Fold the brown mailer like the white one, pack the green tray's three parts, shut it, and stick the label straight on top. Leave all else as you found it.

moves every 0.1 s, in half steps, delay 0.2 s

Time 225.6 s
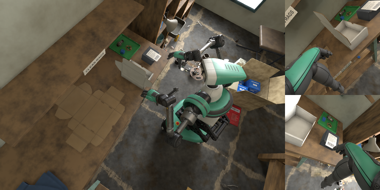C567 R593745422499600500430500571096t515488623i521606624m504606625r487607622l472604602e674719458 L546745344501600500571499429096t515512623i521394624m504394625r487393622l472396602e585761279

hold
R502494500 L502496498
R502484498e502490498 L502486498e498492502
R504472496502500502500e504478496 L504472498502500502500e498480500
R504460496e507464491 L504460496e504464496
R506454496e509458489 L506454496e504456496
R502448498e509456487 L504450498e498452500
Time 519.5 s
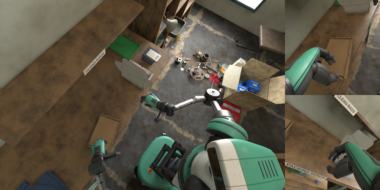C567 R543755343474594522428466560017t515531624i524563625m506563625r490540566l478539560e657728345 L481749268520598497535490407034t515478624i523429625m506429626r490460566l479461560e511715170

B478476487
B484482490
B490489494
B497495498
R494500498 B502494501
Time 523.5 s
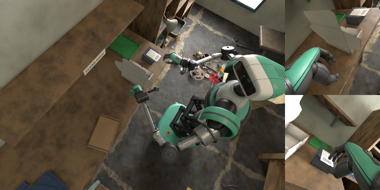C567 R582761437451580534434441546017t515531624i524563625m506563625r490540566l478539560e701731442 L526749353520598499543490410034t515478624i523429625m506429626r490460566l479461560e563715257

R507526513520500528500
R507524511520500527500
R504516506511500517500
hold
hold
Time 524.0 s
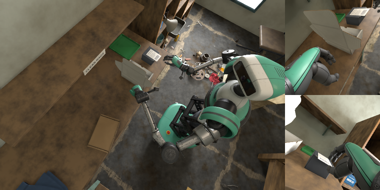C567 R584767441433559546452419533017t515531624i524563625m506563625r490540566l478539560e706736437 L526749353520598499543490410034t515478624i523429625m506429626r490460566l479461560e563715257

hold
hold
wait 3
R483508511502500502500 L502498502
R464518521504500504500
R460518523 L500500500
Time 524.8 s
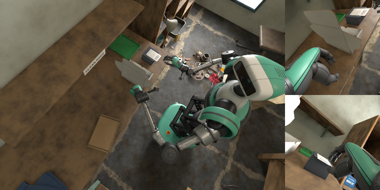C567 R583768441431556547454417532017t515531624i524563625m506563625r490540566l478539560e706737436 L526749353520598499543490410034t515478624i523429625m506429626r490460566l479461560e563715257

R464512521502500502500
R472506520
R475504518500500502500
R475500516
R477500514
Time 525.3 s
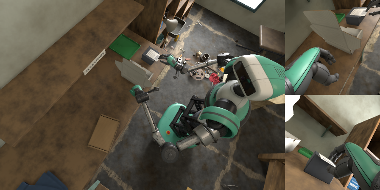C567 R574771447430553548456415530017t515531624i524563625m506563625r490540566l478539560e698741434 L526749353520598499543490410034t515478624i523429625m506429626r490460566l479461560e563715257

R487500509
R496500504
hold
hold
hold
Rt500501500i500497500m500498500
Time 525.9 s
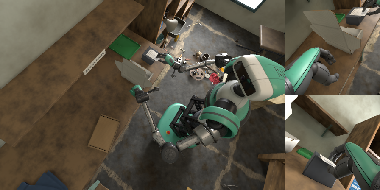C567 R570772450430553548457415530017t515531624i524563625m506563625r490540566l478539560e695743434 L526749353520598499543490410034t515478624i523429625m506429626r490460566l479461560e563715257

Rt500504500i500495500m500495500
Ri500495500
Ri500495500m500495500
Rt500503500i500495500m500495500
Ri500495500m500495500
Rt500503501i500494500m500495500
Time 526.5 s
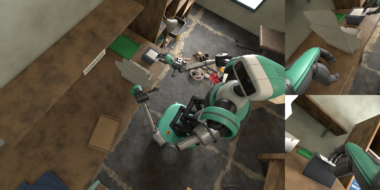C567 R570772450430553548456415530008t515535624i524557625m506558625r490540566l478539560e695743434 L526749353520598499543490410034t515478624i523429625m506429626r490460566l479461560e563715257

Rt499503501m500496500
Rt500501499i499498499m500499499
Rt500506497i499497498m500498498r500500499l501500499
Rt501508497r500500497l501500497
Ri499495499m500497499
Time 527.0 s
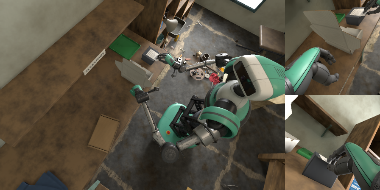C567 R570771450430553548457415530002t515536625i524552626m506553626r490540566l478539560e695743434 L526749353520598499543490410034t515478624i523429625m506429626r490460566l479461560e563715257

Rr500500497l501500497
Ri498495498m500496499r500500497l500500498
Rl500500498
R500500500r500500497l500500498
R500488498
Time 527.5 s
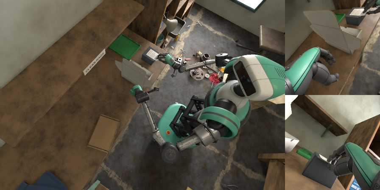C567 R570771450430553548457415530000t515538624i524552626m506553625r490540562l479539556e695743434 L526749353520598499543490410034t515478624i523429625m506429626r490460566l479461560e563715257

R504474498r500501498l500501498e505488512
R511462491e513482515
R523454482e521480514
R534450477r500501499l500501499e529476512
R542450471498500498500
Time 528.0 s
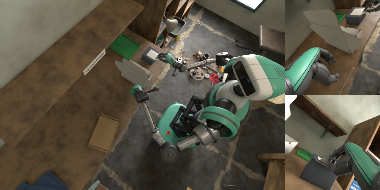C567 R572766448430553548456415530000t516539624i523551625m507552625r490541559l478540553e697739437 L526749353520598499543490410034t515478624i523429625m506429626r490460566l479461560e563715257

R545442460491500487500
R542438447484500477500
R524442428486500477500
R501454412491498483500e468518497
R480464403493498489500e438544483
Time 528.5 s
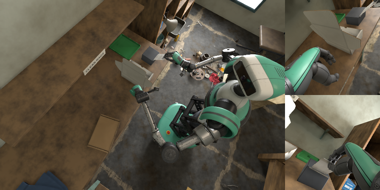C567 R583751437436564544448423536000t516539624i523551625m507552625r490542558l478541552e704732440 L526749353520598499543490410034t515478624i523429625m506429626r490460566l479461560e563715257

R471472406495498492500e426552472
R479482439
R492492479
R500500500498500500500
hold
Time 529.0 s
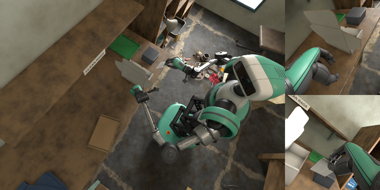C567 R578744417442571540441429539000t516539624i523551625m507552625r490542558l478541552e692741436 L526749353520598499543490410034t515478624i523429625m506429626r490460566l479461560e563715257

hold
hold
hold
Ri500498499m499497498r499501499 B499502500
B496506499
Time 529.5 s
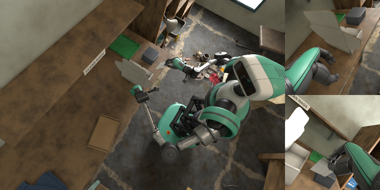C567 R578745417441571539441429540000t516539624i523551625m507552625r490542558l478541552e692741436 L526749353520598499543490410034t515478624i523429625m506429626r490460566l479461560e563715257

B491513498
B486520497
B481527497
R501496492 B477532497
B475536496
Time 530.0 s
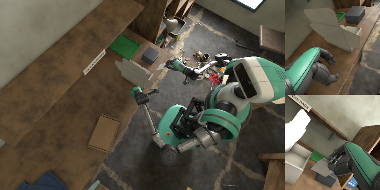C567 R579745411442571540442430540000t516539624i524551625m506551625r490542557l478541552e693741426 L526749347520598498543490410034t515478624i523429625m506429626r490460566l479461560e562715248

B474539495
B472540495
B472540495
B473539495
B474538495
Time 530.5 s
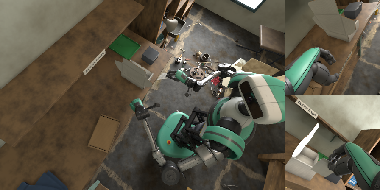C567 R580745389442571541442429541000t516539624i524551625m506551625r490542557l478541552e694741406 L526749326520598498542490410034t515478624i523429625m506429626r490460566l479461560e562715230

B476534496
B480529497
B484523497
L500500506 B489517498
B493509499
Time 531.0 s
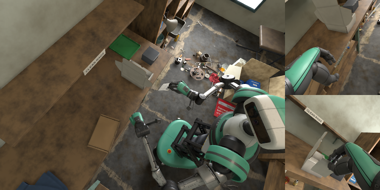C567 R581744367443571542443429542000t516539624i524551625m506551625r490542557l478541552e695741382 L527749305520598498540490409034t515478624i523429625m506429626r490460566l479461560e560715208

B499504501
B505506505
B513513513
Rt499505498 B520522521
B526530529
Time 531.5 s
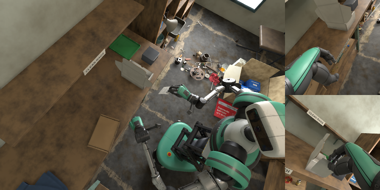C567 R581744362443571541443429542000t516539624i524551625m506551625r490542557l478541552e694741376 L526749299520598498540490409034t515478624i523429625m506429626r490460566l479461560e559715202

B531536534
B535540539
B537543542
B538545544
B539544543
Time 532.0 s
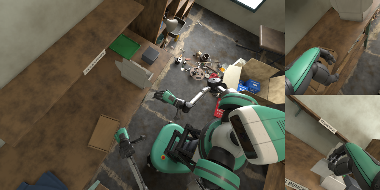C567 R550744347439571535439429535000t515539623i524551625m506551625r490542557l478541552e662741374 L502749279520598500550490414034t515478624i523429625m506429626r490460566l479461560e546715187

B538543542
B535540539
B530535534
B525528528
B519521521
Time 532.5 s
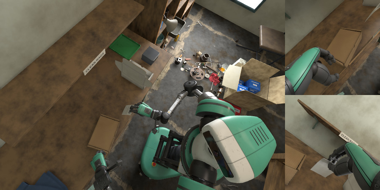C567 R510745321434571525434430525000t515539623i524551625m506551625r490542557l478541552e616741365 L473749246520598503563490423034t515478624i523429625m506429626r490460566l479461560e531715162

B512513514
B505506506
hold
hold
hold
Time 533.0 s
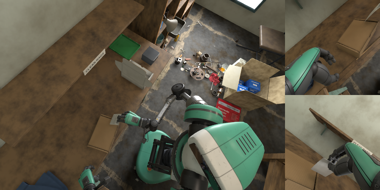C567 R493745307433571521432430521000t515539623i524551625m506551625r490542557l478541552e597741359 L462750230520598505568490427034t515478624i523429625m506429626r490460566l479461560e527715150

hold
hold
R478502480503500508500 L485510533496512502500
R461504463505500514500 L471520568492524507500
R450506456505500516500 L465528587491530507500
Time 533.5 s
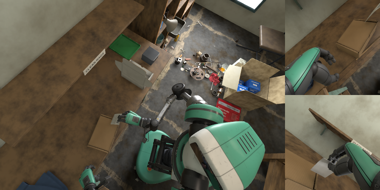C567 R494744307432570521433429521000t515539623i524551625m506551625r490542557l478541552e596742357 L462749231520598504567490427034t515478624i523429625m506429626r490460566l479461560e525716153

R448506456505500518500 L463528585491530509500
R450506454505500518500e456520455 L464526583491530509500
R452506454505500518500e456514455 L468524577491526509500
R452506454505500518500e458512455 L480514548494516506500
R455506457503498516500 L493504517
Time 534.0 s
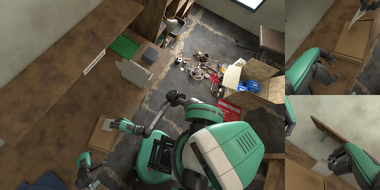C567 R482746296423560524443420517000t515539623i524551625m506551625r490542557l478541552e586749347 L454756250514599493548487413034t515478624i523429625m506429626r490460566l479461560e514720172

R472502472503498510500
R491498489
hold
hold
R500500502 L500500502
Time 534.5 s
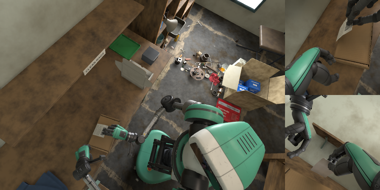C567 R472747288417550525452413514000t515539623i524551625m506551625r490542557l478541552e579751338 L451758256511599489542486410034t515478624i523429625m506429626r490460566l479461560e511720179

hold
hold
R500502500
hold
hold
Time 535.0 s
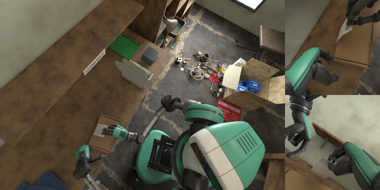C567 R472747288417550525452413514000t515539623i524551625m506551625r490542557l478541552e579751338 L451758256511599490542486410034t515478624i523429625m506429626r490460566l479461560e511720179

hold
R508512497 L511506543
R514526495500498500500 L520510581
R514536497500498502500 L517506567
R510538499500500504500 L506500526
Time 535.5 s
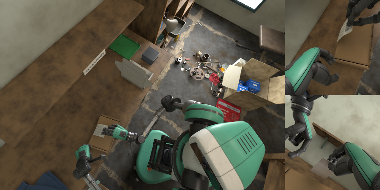C567 R473748288417550525452413514000t515539623i524551625m506551625r490542557l478541552e579751338 L452758259511599490542486410034t515478624i523429625m506429626r490460566l479461560e511721181

R512538495503500508500
R517538493503500512500
R519538492503500514500
R518534495503500514500 L502500506
R516532497505500514500e502504496 L511508535
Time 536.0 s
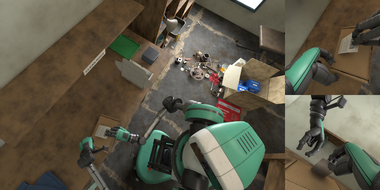C567 R477758287414544525458410512000t515539623i524551625m506551625r490542557l478541552e584754337 L454759268511599489542486411034t515478624i523429625m506429626r490460566l479461560e510721186

R516530497503500512500e500504496 L517516563
R514530497503500510500e501504492 L520520575
R512528497503500510500 L520524571
R508516497 L514530553
L509538533
